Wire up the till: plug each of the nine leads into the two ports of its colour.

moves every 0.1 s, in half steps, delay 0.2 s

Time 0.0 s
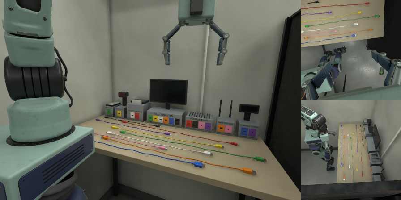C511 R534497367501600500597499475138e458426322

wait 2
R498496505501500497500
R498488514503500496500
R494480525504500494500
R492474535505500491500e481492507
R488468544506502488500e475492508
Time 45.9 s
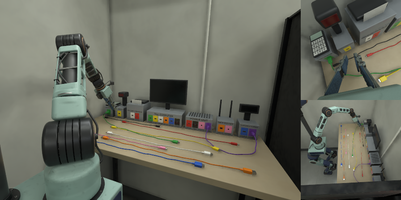C511 R439569510532584545580501440025e429481397

R584500430496540502500
R586502430498542501500
R583500429498544501500
R580500430498544501500
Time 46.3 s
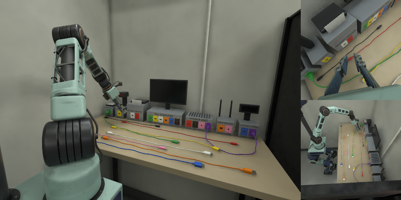C511 R458569495542585533560501420025e431476391

R580502430498542501500
R581502429498542501500
R583500429498542501500
R583500429498542501500
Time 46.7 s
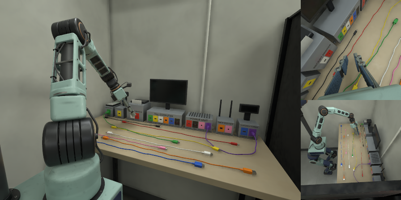C511 R475569480549585518532501405025e434473388

R582500431498540501500
R585500428498540501500
R585502428498538501500
R589502426498538501500
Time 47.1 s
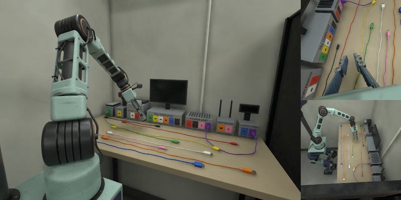C511 R494569464551586501501501400025e438471387

R590504425500536500500
R588510424500532500500
R581518429501528502500
R571526439500522500500
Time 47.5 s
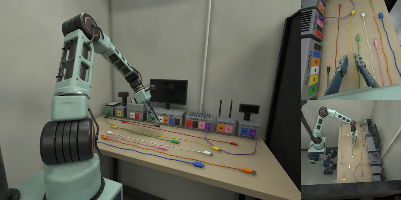C511 R513570448549586486473500404025e444470387

R555526453500514500500
R535522467500510500500
R522514481500506500500
R510506493
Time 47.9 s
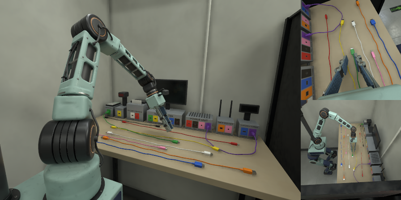C511 R528575435545587479458500409025e450471389

hold
hold
hold
R502510499500500500503
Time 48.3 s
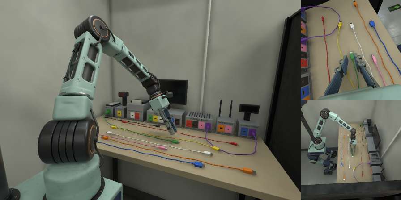C511 R531576432544587478455500411025e451472390

R503522496
R505534496
R506538495
R506536495
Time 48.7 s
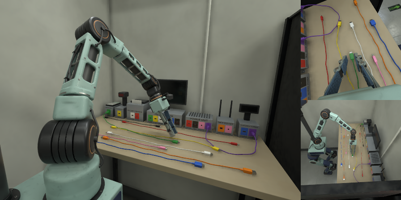C511 R532580432544587478455500411028e451472391

R505530496
R504520498
R502512499
hold
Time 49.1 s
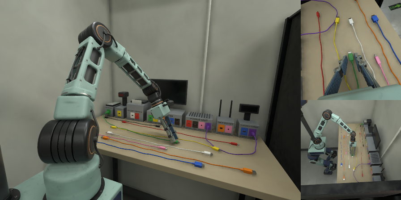C511 R533587431544587478455500411028e452475395

R500502500
hold
hold
R500502500500500500490
R500502500500500500490
R500502500500500500490
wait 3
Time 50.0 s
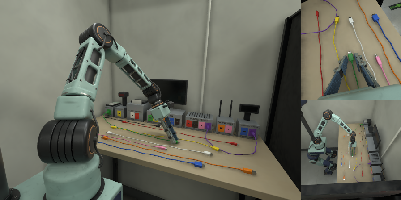C511 R533588431544587478455500411028e452476395

R500502500500500500475
R500500500
hold
hold
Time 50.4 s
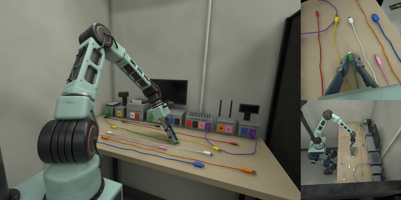C511 R533588431544587478455500411017e452476395

hold
hold
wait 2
R500488500
R501470502
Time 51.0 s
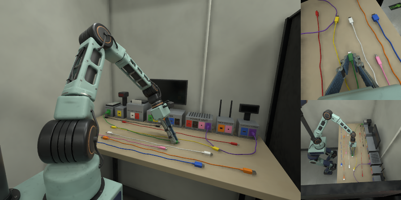C511 R533588431544587478455500411017e452476395

R496448506500490500500
R489436514500480500500
R475442535500468500500
R464460555499458498500
